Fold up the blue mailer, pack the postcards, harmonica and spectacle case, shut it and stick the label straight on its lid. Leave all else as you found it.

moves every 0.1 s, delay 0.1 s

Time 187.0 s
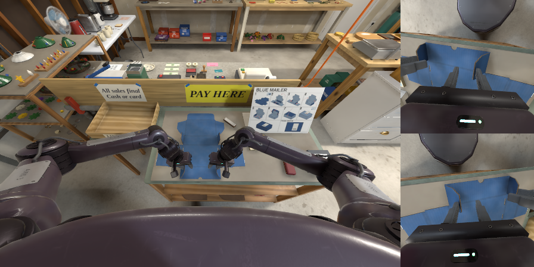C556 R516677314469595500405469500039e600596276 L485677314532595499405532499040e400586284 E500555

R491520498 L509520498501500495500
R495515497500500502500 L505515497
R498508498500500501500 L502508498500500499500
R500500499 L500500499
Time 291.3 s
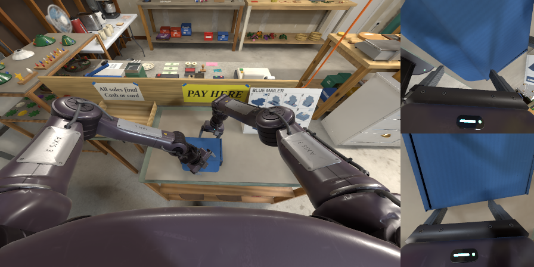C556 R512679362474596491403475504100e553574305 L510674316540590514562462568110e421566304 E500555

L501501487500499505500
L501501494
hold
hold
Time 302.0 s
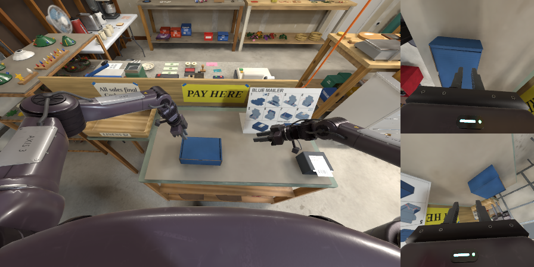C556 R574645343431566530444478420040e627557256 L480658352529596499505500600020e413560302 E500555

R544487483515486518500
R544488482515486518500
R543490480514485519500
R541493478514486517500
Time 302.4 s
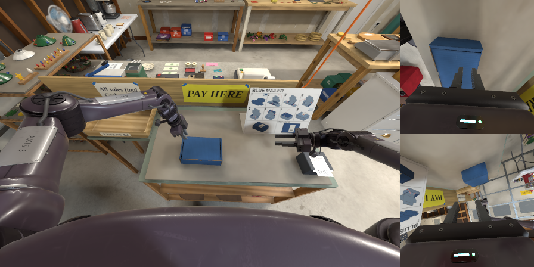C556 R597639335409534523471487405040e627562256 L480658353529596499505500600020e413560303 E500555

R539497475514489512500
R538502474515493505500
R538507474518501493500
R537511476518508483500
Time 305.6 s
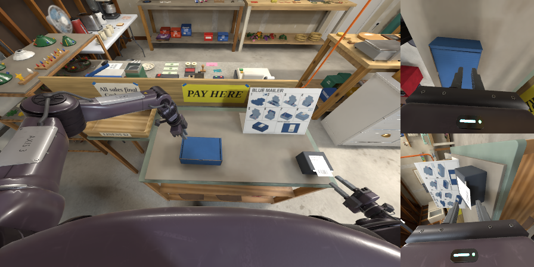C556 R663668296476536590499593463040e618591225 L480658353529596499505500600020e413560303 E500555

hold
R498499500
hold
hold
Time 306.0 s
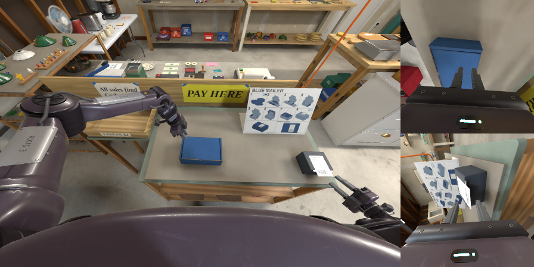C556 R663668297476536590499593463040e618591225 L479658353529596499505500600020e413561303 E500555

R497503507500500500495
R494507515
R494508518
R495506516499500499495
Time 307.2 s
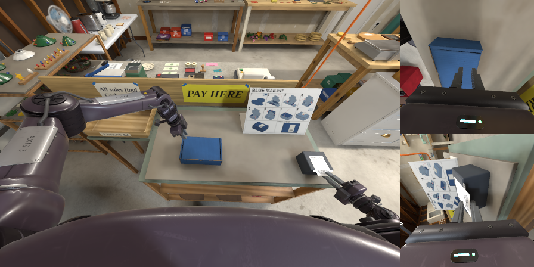C556 R661671305476537590499593462016e618593229 L479658353529596499505500600020e413560303 E500555

hold
R499498499500500500497
hold
R499499499501500499497
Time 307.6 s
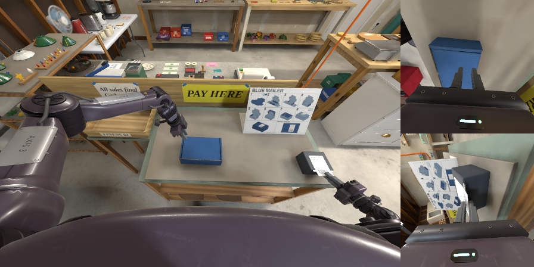C556 R660671305476537590499592462006e618593229 L479658353529596499505500600020e413561303 E500555

hold
hold
R498503498498500501500
hold
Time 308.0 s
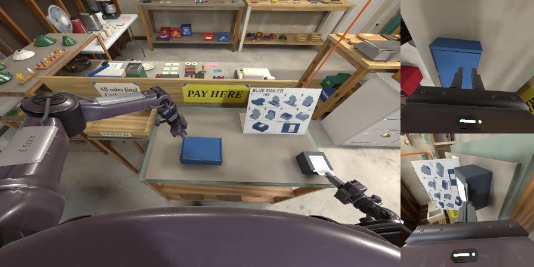C556 R661671305476535591500593464001e618594230 L480658353529596499505500600020e414561303 E500555

hold
hold
R499496491
R498490485
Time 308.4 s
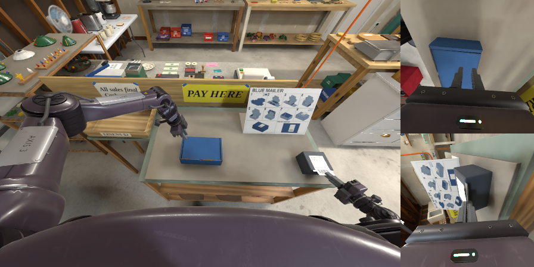C556 R661670305476535591499593464001e618593229 L480658353529596499505500600020e414561303 E500555

R498485480
R498481481
R498477482
R497474483
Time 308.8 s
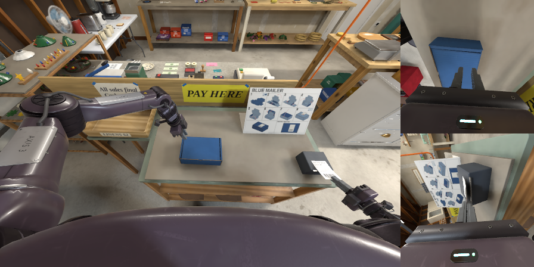C555 R660664297476537590499592462000e622584224 L479658353529596499505500600020e413560303 E500555

R492474488
R485476493500499500500
R473483502498498502500
R461490510497497503500
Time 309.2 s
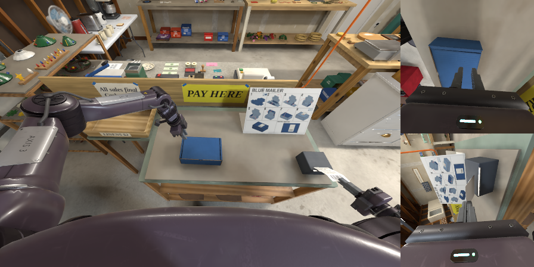C556 R654653294475538589499592460000e629565226 L479658353529596499505500600020e413561303 E500555

R453494514496497503500
R450496516495497503500
R449497518495496503500 L499499499
R449497518496496503500e499480520
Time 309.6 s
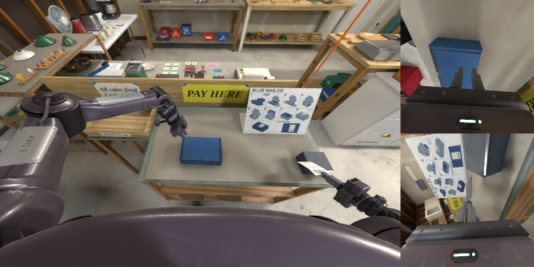C556 R633652301469543585497589454000e631551239 L479658353529596499505500600020e413560303 E500555

R450496517496497503500e498482515
R450496517495497503500
R449496517495497503500
R449496518496497503500
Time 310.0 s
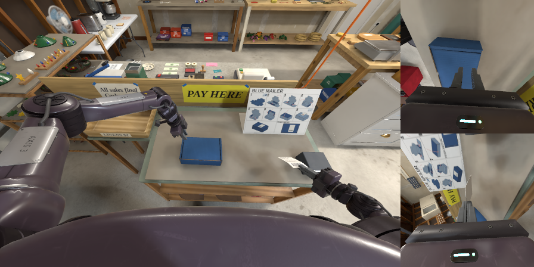C556 R611651309464547580495585448000e630544246 L480659353529596499505500600020e413561303 E500555

R450497517495497503500
R450497516495496503500
R449497514496496503500
R449498513496497503500
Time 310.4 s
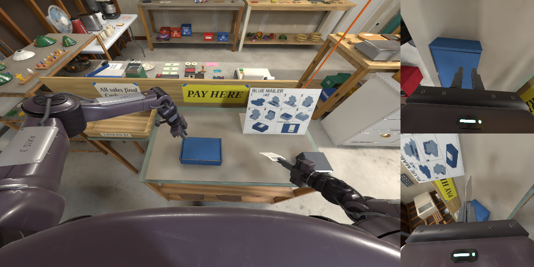C556 R591650316458550576494581442000e630542248 L480659353529596499505500600020e414561303 E500555

R450499512e503520488
R450499511500501499500
R451499509502503498500
R452499509505504497500e492569448
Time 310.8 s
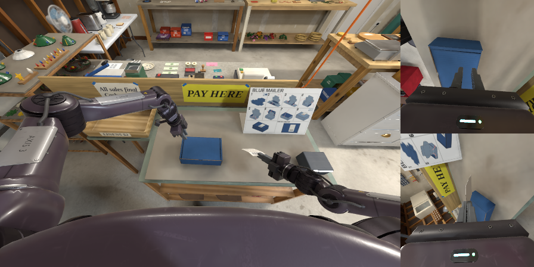C556 R569650322458551575493580441000e631551241 L480658353529596499505500600020e413560302 E500555

R451500507506504496500e480574460
R448500507505503496500e471572473
R447501507505503497500e465567482
R448501506505504497500
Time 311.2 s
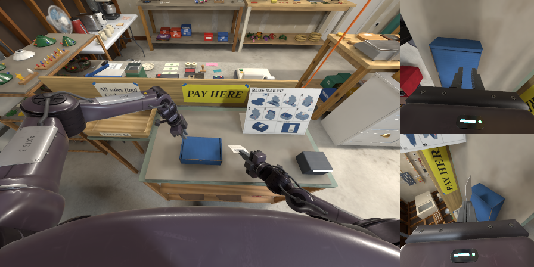C556 R544650327465546582495586449000e619589221 L480658353529596499505500600020e413560303 E500555

R448501505505504496500
R448502504506504496500
R449502504506504497500
R451502505505504497500
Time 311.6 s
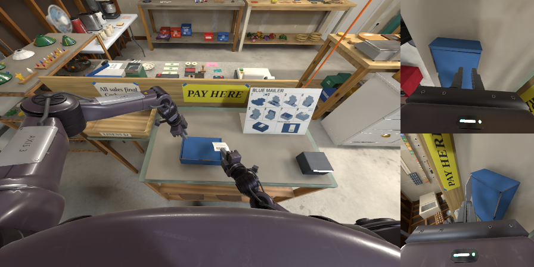C556 R522651329473541587496590457000e598611219 L480658353529596499505500600020e414560303 E500555

R456503506505503496500
R463507506505503497500
R476516506
R489521506
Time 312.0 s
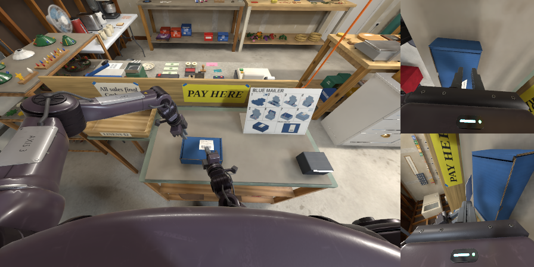C556 R506654332478536591498593462000e582620221 L480658353529596499505500600020e414560303 E500555

R497514504
hold
hold
hold
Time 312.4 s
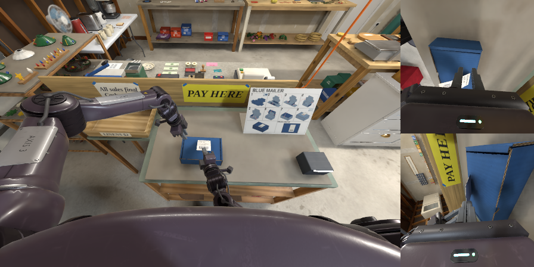C556 R504659334478536591498593462000e577622223 L480658353529596499505500600020e414560303 E500555

hold
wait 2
R501500499
R502500499
R502500499
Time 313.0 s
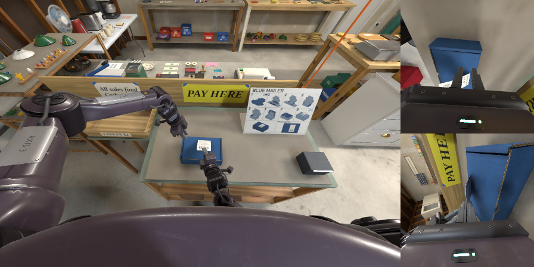C556 R505659334478536591498593462000e578621223 L480658353529596499505500600020e414560303 E500555

hold
hold
R500505498 L514502499500500501493
R500511498 L528504499501500501500e524502509
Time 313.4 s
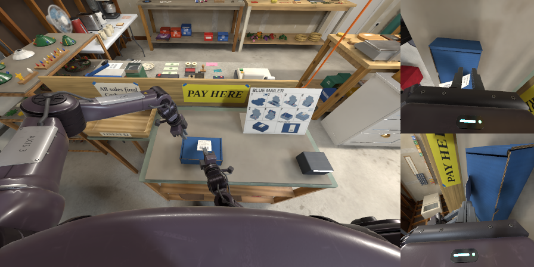C556 R505659334478536591498593462000e578621223 L480658353529596499505500600020e414560303 E500555

R501513499 L533505498501500501500
R501513500501500499500 L532505499501500502500
R500513499 L532506498
R499511499 L531506499501500501500
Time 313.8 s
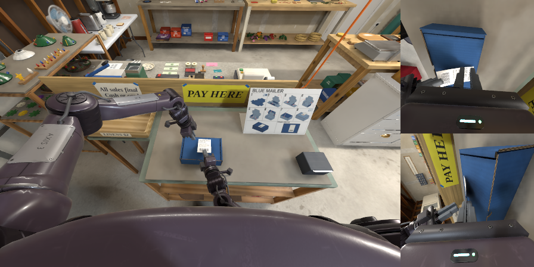C556 R505665334479536591499593463000e576622224 L493661353527596500505499600013e425562306 E500555

R499506499 L528507499
L525508499501500501500
R500499499 L516513498
L508518498501500500500
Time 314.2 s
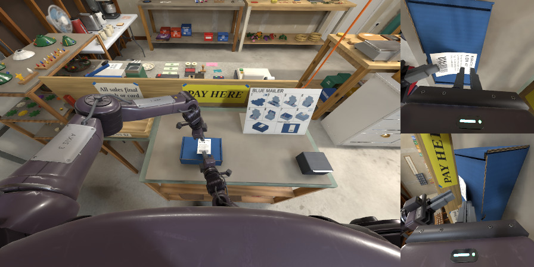C556 R505668334479536591499593463000e575622224 L506665353526597500505498600013e437566308 E500555

L502515499
L499509499
L499506500
R499499499500500500513 L500506498
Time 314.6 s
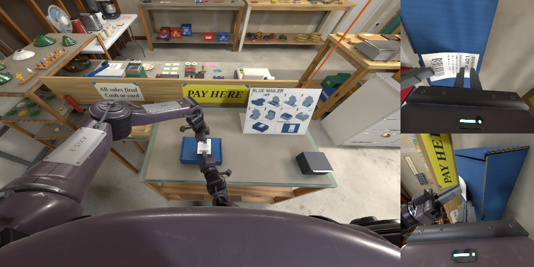C556 R505668334479536591499593463000e575622224 L508671353526597501505497600013e440570307 E500555

hold
R499498499
R500497499
R500497499
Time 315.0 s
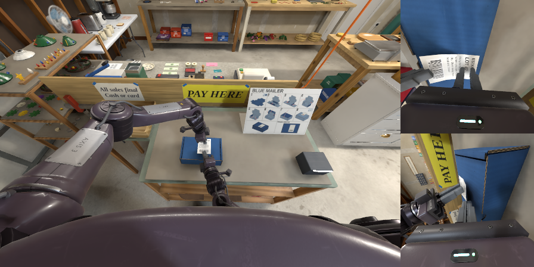C556 R505668334479536591499593463000e575622224 L508672353526597501505497600013e441570307 E500555

R500497499 L499502498
R500497498
R501496493
R503494487
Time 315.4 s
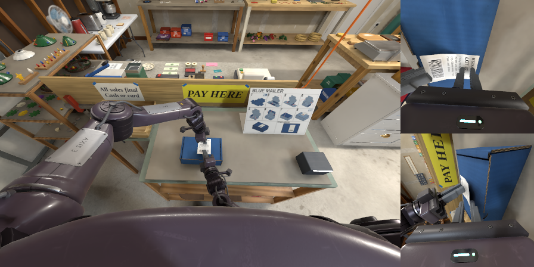C556 R505667333479536591499593463013e576622223 L508672353526597501505497600013e441570307 E500555

R504493484
R504492483 L499501498
R504486480 L499495496
R505479476 L499489492
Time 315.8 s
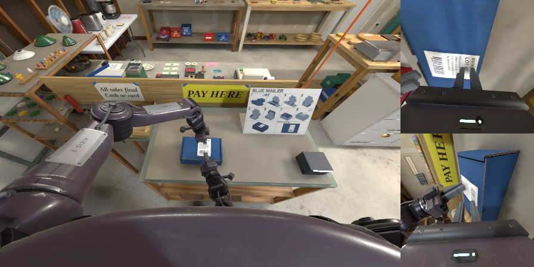C556 R506664327479536591499593463013e579620220 L508672353526597501505497600013e441570307 E500555

R505476474 L499489485
R505478475 L498495478e486495500
R503486484 L498500481
L499505487
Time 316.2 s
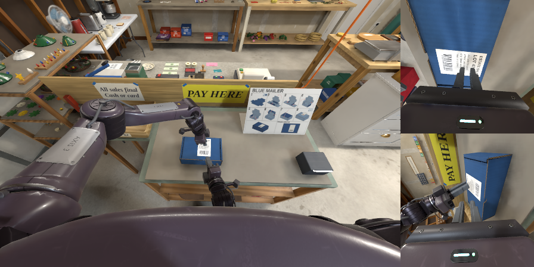C556 R509655317479536591499593463013e585616212 L508669347526597501505497600013e435568307 E500555

L500510493
L500511498
L500506499
L500501498
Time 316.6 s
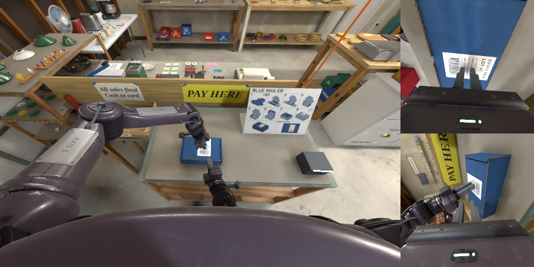C556 R509654316479536591499593463013e585615212 L507672344526597501505497600013e434570307 E500555

L499495495
L499489491
L499488485
L498493479
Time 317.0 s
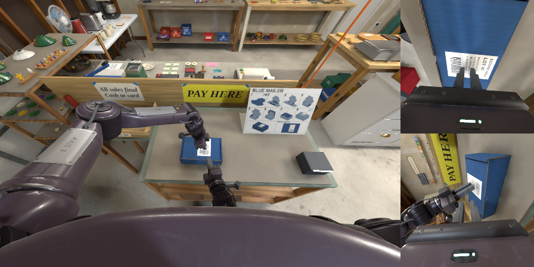C556 R509654316479536591499593463013e585616212 L507670342526597501505497600013e432569307 E500555

L499500481
L499506487
L499510493
L500512497
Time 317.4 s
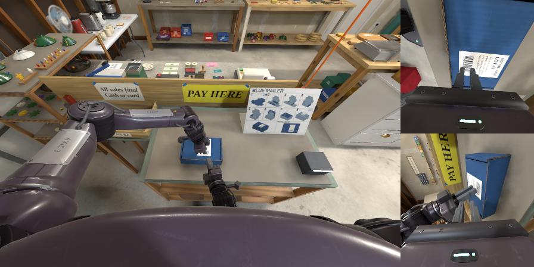C555 R509653316479536591499593463013e586616212 L507670336526597501505497600013e429569306 E500555

L500508499
hold
hold
hold
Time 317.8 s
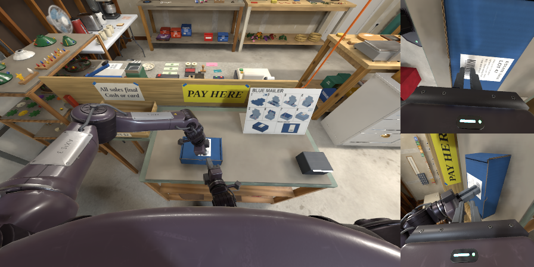C555 R509654316479536591499593463013e585616212 L507673335526597501505497600013e429571306 E500555

hold
hold
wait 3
R511495498500500500540 L499488500
R522490497500500500540 L497474501500500500540
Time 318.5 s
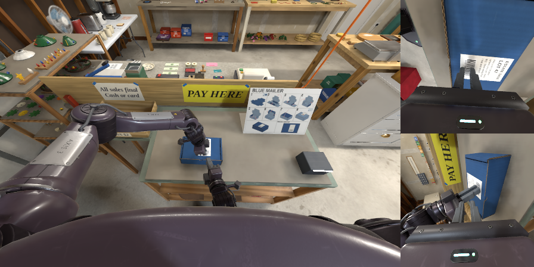C556 R511653316479536591499593463013e587615212 L507671335526597501505498600013e429570306 E500555

R527487495500500500540 L488468502500500499540e483480501
R527488494500500500540 L476473501499500498540
R526488495500500500535 L463478502499500497540
R525488496 L454482503499500497540
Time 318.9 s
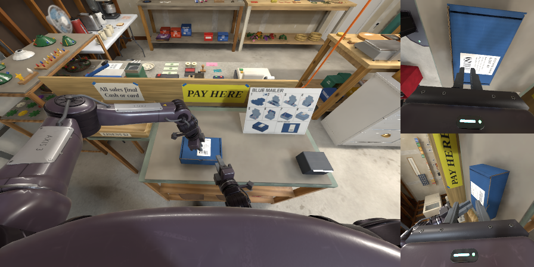C556 R523647314479537591498593462053e599607210 L497659336528596501505498600028e416562304 E500555

R525488496501500500500 L450483504499500497532
R526488496 L451484504499500496500
R527489496 L452483504499500496500e466486480
R525490496 L452483504499500497500
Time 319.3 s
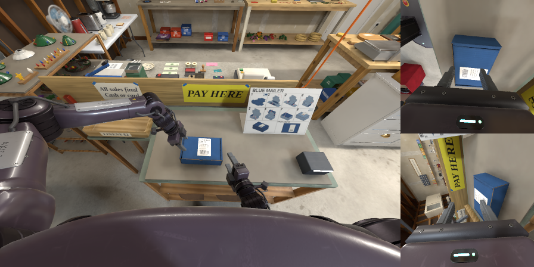C556 R534643313478536591498593463060e608599211 L478652338533594500505499600060e403559297 E500555

R515493497 L452483504499500497500
L455485503499500497500
L472491501
L491497500
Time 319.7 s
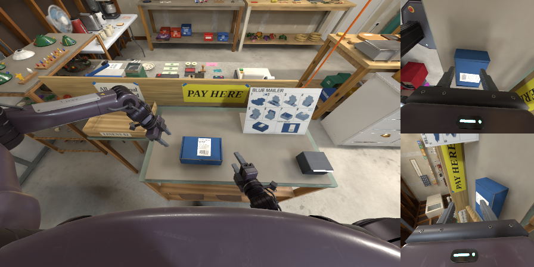C555 R539641312478536591498593463060e615592212 L458645340537593498504500600060e390554287 E500555

R501500499
hold
hold
hold
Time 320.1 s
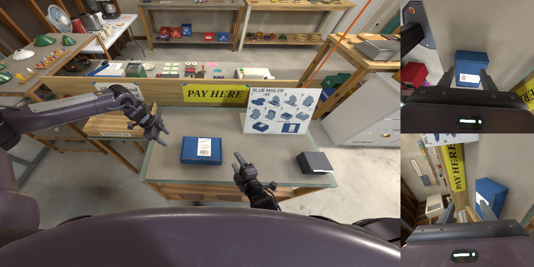C556 R539641312479536591498593463060e615592212 L457645340537593498505500600060e389553286 E500555

hold
hold
L500499499
R501500498
hold
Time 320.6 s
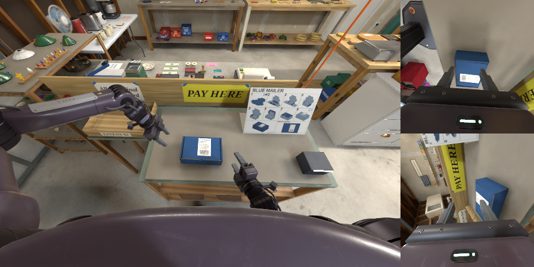C556 R539641312479536591498593463060e615592212 L458645340537593498505500600060e389553286 E500555

hold
R500499499
hold
hold
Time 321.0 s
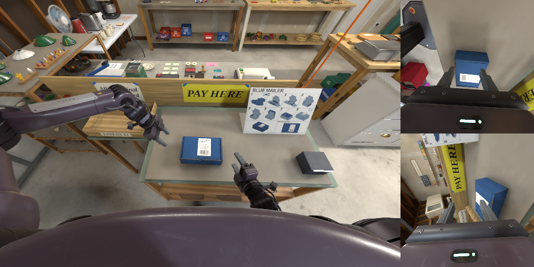C556 R539641312479536591498593463060e615592212 L458645340537593498505500600060e389553286 E500555

hold
hold
hold
hold
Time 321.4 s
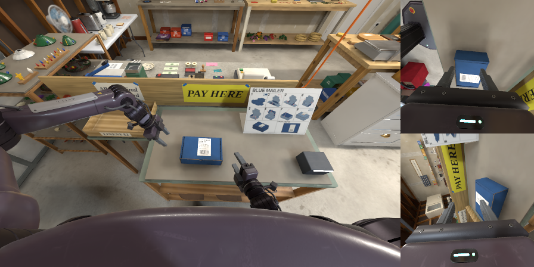C556 R539641312479536591498593463060e615592212 L457645340537593498505500600060e389553286 E500555

done
